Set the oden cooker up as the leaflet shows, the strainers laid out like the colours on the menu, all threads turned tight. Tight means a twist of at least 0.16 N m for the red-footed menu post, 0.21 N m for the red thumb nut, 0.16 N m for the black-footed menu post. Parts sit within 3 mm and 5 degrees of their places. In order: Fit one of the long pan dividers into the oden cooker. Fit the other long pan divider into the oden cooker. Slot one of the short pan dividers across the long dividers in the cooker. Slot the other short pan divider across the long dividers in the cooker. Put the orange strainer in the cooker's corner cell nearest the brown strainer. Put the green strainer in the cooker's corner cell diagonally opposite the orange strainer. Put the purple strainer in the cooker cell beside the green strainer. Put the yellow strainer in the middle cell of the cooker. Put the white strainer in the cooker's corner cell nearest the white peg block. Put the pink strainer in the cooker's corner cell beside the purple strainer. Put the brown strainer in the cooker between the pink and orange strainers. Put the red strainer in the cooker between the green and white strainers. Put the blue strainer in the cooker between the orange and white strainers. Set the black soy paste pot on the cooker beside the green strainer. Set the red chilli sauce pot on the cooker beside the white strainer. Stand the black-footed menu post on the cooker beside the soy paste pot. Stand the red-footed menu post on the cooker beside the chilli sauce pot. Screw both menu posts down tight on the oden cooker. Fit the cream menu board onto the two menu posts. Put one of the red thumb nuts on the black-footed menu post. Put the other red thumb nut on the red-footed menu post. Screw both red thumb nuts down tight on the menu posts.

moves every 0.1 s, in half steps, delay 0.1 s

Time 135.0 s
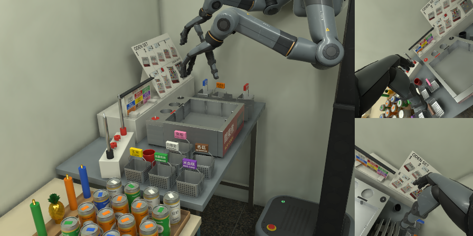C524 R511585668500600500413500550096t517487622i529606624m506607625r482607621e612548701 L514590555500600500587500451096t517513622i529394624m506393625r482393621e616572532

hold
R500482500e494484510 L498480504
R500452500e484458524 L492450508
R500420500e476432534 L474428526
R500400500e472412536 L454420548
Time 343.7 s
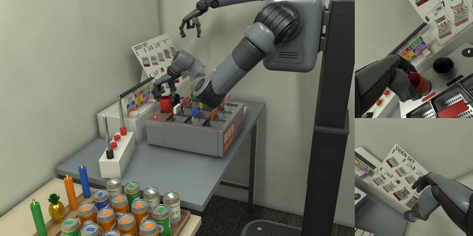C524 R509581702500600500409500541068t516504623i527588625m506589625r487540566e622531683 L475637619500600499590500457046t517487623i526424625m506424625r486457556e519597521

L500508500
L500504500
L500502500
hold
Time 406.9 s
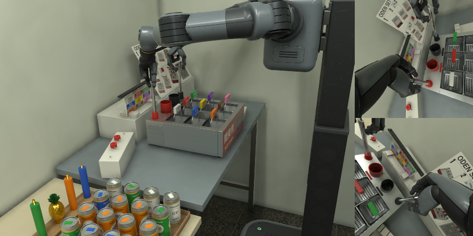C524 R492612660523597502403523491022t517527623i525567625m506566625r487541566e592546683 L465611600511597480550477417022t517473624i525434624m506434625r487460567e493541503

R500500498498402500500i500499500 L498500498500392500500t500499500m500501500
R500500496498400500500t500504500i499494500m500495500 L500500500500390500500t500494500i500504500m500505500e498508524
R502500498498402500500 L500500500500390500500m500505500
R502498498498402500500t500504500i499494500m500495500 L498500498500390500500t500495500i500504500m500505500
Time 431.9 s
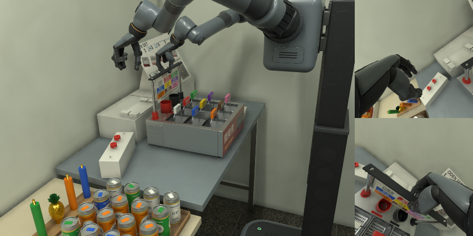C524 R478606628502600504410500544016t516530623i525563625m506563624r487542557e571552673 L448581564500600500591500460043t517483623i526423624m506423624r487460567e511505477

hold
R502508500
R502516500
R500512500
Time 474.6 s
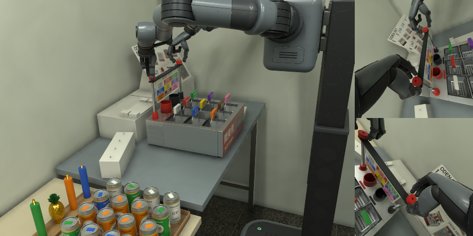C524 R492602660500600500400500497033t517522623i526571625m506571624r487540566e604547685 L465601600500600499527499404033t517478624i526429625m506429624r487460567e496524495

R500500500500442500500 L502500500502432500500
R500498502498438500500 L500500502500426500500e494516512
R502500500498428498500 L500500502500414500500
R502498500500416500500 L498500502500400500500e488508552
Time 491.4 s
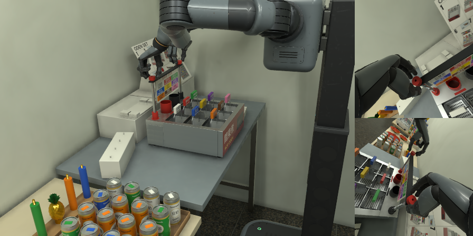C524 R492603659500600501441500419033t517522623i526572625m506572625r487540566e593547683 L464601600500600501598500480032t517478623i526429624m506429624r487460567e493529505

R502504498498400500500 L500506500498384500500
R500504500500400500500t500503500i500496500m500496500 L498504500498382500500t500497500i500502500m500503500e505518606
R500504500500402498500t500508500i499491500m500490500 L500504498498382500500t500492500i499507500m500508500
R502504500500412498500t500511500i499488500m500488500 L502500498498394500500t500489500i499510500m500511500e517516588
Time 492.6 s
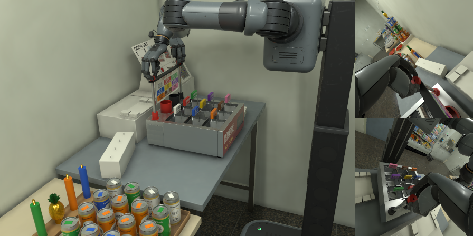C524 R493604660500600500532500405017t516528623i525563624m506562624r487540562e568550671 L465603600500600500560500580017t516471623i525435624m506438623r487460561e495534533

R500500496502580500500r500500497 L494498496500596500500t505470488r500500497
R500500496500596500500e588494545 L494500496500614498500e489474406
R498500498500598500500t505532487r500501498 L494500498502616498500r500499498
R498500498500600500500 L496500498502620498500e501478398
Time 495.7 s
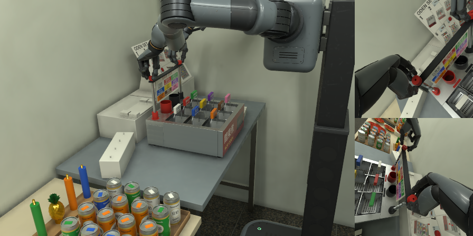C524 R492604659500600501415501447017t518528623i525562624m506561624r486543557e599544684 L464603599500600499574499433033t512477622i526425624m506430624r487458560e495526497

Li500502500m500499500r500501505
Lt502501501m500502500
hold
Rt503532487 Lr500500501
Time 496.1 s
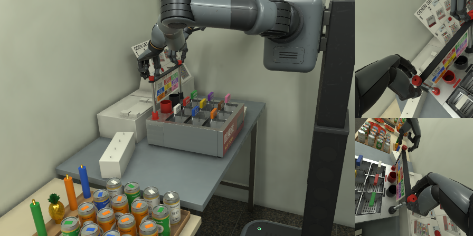C524 R492604659500600501415501447017t518528623i525562624m506561624r486543557e599544684 L464603599500600499574499433038t516481624i526426624m506426624r487460566e495526497

L500498500t501500500
hold
hold
L502498504
L502494508
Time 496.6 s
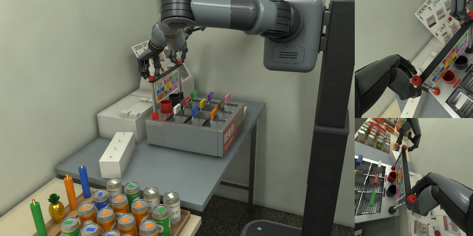C524 R492604659500600501415501447017t517528623i525562624m506561624r486543557e599544684 L464602599500600499574500433038t517481624i526426624m506426624r487460567e495526497

L502496508
L502500504
hold
L500502500
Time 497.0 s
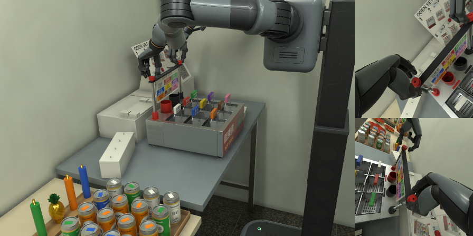C524 R492604659500600501415501447017t517528623i525562624m506561624r486543557e599544684 L465602600500600499574500433038t517481624i526426624m506426624r487460567e495526498

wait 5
L498500502
hold
hold
hold
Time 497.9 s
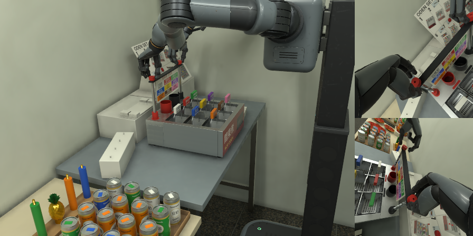C524 R492604659500600501415501447017t517528623i525562624m506561624r486543557e599544684 L464602601500600499574499433038t517481624i526426624m506426624r487460567e494526498

L498502502t500495500i500504500m500504500
Lt500489500i499510500m500510500
Lt500488500i499511500m500511500
Rm500488495 Lt500501500i499511500m500510500
Lt501494498i500500499m500499499r500500499
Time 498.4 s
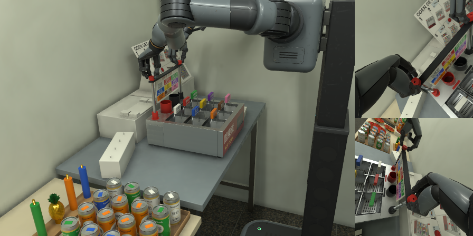C524 R492604659500600501415501447017t517528623i525562624m506561624r486543557e599544684 L464602601500600499574499433022t517475624i525437625m506437625r487460567e494526498

Lt502481494i500502498m500503497r500500497
Lt503469489i500507496m500508495
Lt503469488i499510496m500510495r500500497
Lt503469488i499513496m500513495r500500497
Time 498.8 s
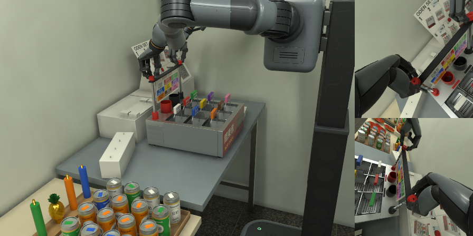C524 R492604659500600501415501447017t517528623i525562624m506561624r486543557e599544684 L465602600500600499574499433018t517471623i525437623m506436623r487460563e494526498

Lr500500497
L494498504502502500500r500500497
L494498502502516500500r500500497
L496498502500530500500
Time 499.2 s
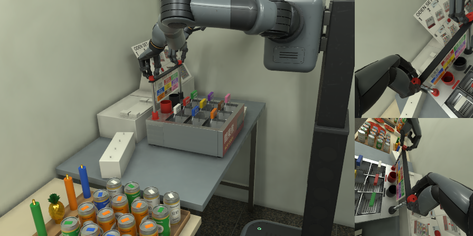C524 R492604659500600501415500447017t517528623i525562624m506561624r486543557e599544684 L465602600500600500571499429018t518472623i525438623m506437623r487460559e495526497

L496498502500536500500r500499498
L496498504500538500500
L496498504500538500500
L498498504502536500500t498468487m500510495r500499499
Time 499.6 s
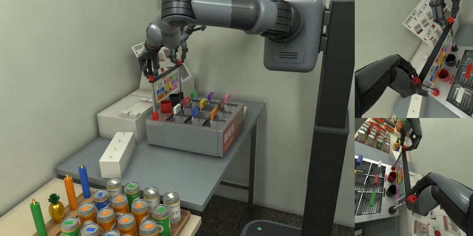C524 R492604659500600501415501447017t517528623i525562624m506561624r486543557e599544684 L464602600501600499550498413018t522472623i525437624m506439623r487459558e495524496

L498498506502528502500
L500498506502520502500
L500496506500516500500
L500496506500514500500t498469487i499515494m500508496r500499499e500488510
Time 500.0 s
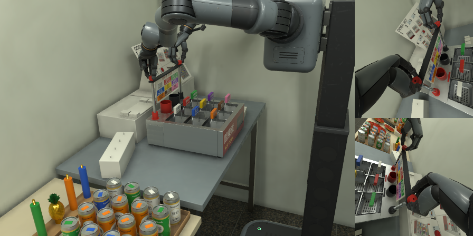C524 R492604659500600501415501447017t517528623i525562624m506561624r486543557e600544684 L464602600500600499536499407017t520471623i525435624m506440623r487458557e495523496

L500496508500514500500
L502496508502516500500
L502496508502516500500
L502496508500514500500
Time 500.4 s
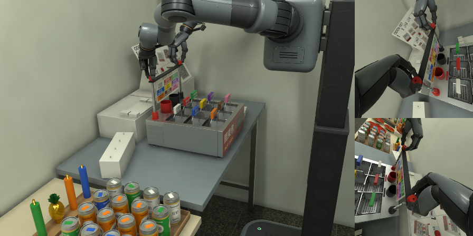C524 R492604659500600501415501447017t517528623i525562624m506561624r486543557e600544684 L464602600501600499527499404017t520471623i525435624m506440623r486457556e495522497

L502496508500514502500t497470488i499517495
L502496508500516502500
R500500502 L500500502500498500500
hold
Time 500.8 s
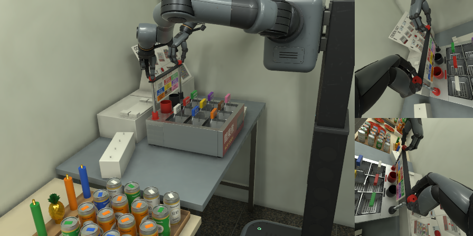C524 R492604659500600501415501447017t517528623i525562624m506561624r486543557e600544684 L464602600500600499523499403017t520471623i525434624m506440623r486457556e495522497

hold
Lt497470488
hold
R500500502500508500500 Lt497479493i499513496m500505498
R498500504500540500500 Lt499494498i500504499m500502499
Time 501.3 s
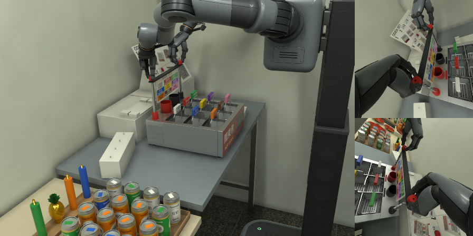C524 R492604659500600501414500449017t517528623i525562624m506561624r486543557e600544684 L464602600500600499525499403017t519471623i525434624m506440623r486457556e495522497

R498498504500570500500e522506502 Lt500501500i500499500m500499500
R498496504502584500500e522536500 Lt500501500i500499500m500498500
R498498506502594500500e506552496 Lt500501500i500498500m500497500
R498498506502600502500 Lt500501500i500498500m500497500
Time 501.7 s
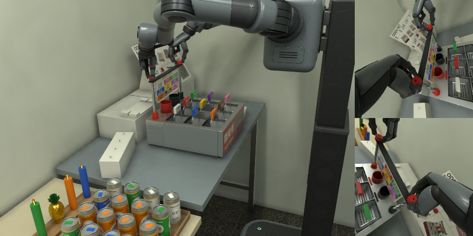C524 R492604659501600500400501506017t517528623i525562624m506561624r486543557e603550684 L464602600500600499524499403022t519474623i525432624m506438623r486457556e495522497

R498496506502604502500 Lt499506500i501494500m500492501r500501502
R498496506502606500500 Lt498509500i501493500m500490501r500502506
R498498506502606500500e424534476 Lt498506500i500496500m500491501r500502507
R498496506502606500500t502517495i499492498m500493498e414520470 Lm500495501r500502506
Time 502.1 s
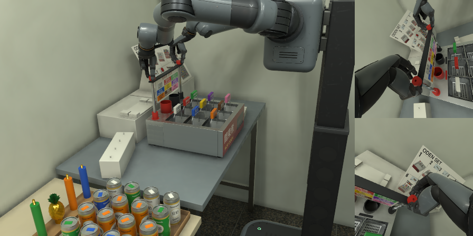C524 R492604659500600499434501575017t514528623i525562624m506562624r486543557e592559681 L464603600500600499524499403038t518481623i526426624m506428624r487459561e495522497

R500496506502606500500t502500500i500501500m500499500 Lr500501505
R502496504502582500500t504500500i500502500m500501500 L500490502
R500496500500540500500t504500500i500503500m500503500 L500474502
R496496500500484498500t504500500i500503500m500503500 L500460500
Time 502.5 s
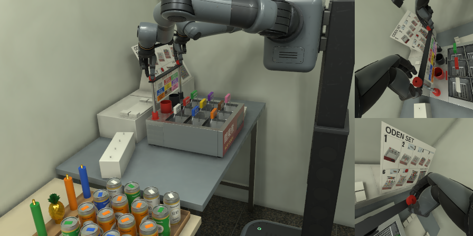C524 R492603660499600500486500599023t514523623i525564624m506562625r486543557e579563674 L464600600500600499524499403039t517482623i526426624m506426624r487460566e496521497

R496496500500430498500t503500500i500503500m500503500e550468532 L502458500
R498496500498398498500t502497500i501506501m500508500r500499504 L502468500
R502494502498390500500r500498506 L504484502
R502496500498388500500t501499500i500504500r500498507e582454530
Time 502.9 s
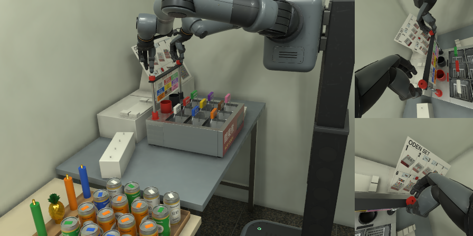C524 R492602660500600500429500571032t517521624i526570625m506570625r487541560e593556681 L464593600500600499524499403039t517482623i526426624m506426624r487460566e497519496

R500498496498386500500t500501500r500499505
R500500496496390500500r500500504
R500498496496402500500e526456508
R500498498498410500500
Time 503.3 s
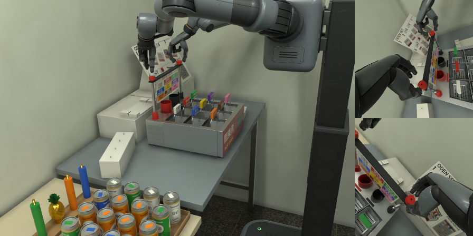C524 R492602660502600501400502500033t517522624i526571624m506571625r487540566e603547685 L464593600500600499524499403039t517482623i526426624m506426624r487460566e497519496

R500498500498412502500
R500498500496414502500
R500496498496412500500
R500496496496402500500
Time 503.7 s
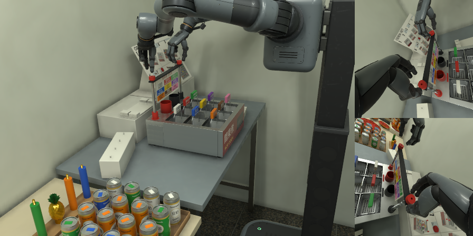C524 R492602660501600501421501438033t517522624i526571624m506571625r487541566e598546684 L464593600500600499524499403039t517482623i526426624m506426624r487460566e497519496

R498498496496396500500
R498502496498392502500e406518471
R500504498498390500500t500504500i500497500m500496500
R500502500498390500500t500510500i499491500m500490500
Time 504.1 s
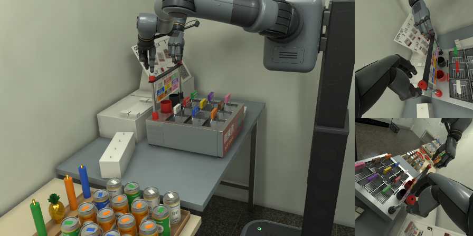C524 R492603660500600501490501401032t517522624i526571624m506571625r487541566e579551678 L464594600500600499524499403039t517482623i526426624m506426624r487460566e497519496

R500500498498402500500t500512500i499489500m500489500
R500500498500444498500t500506499i500498500m500498499
R500500498502482498500t501516495i500495498m500495497r500500498
Rt502528488i499489495m500490494r500500497
